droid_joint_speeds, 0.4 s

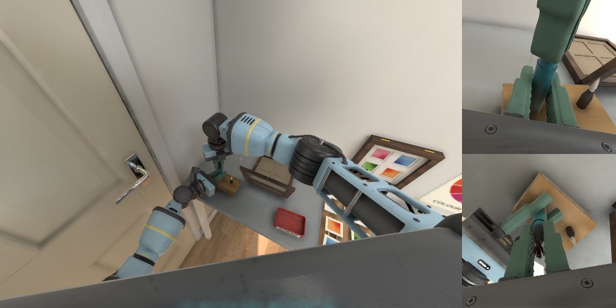R joints 84 4 -80 57 71 -87 -144, 552 -20 122, 0 1 -100, 26 -96 -1, 12. L joints 31 3 -28 73 81 -28 109, 559 -31 66, 61 -77 -18, -79 -62 1, 16. Torso joints 502. Base. Head -8 45. Camera 115 -11 629, 70 -10 -71, -14 -99 0

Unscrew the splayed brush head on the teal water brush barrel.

[-0.01, 0.00, 0.01, 0.02, -0.02, 0.00, 0.41, 0.75, 0.00, 0.00, 0.00, -0.01, 0.01, 0.00, -0.01, 0.92, 0.001, 0.000, 0.000, 0.000, 0.00, 0.00]
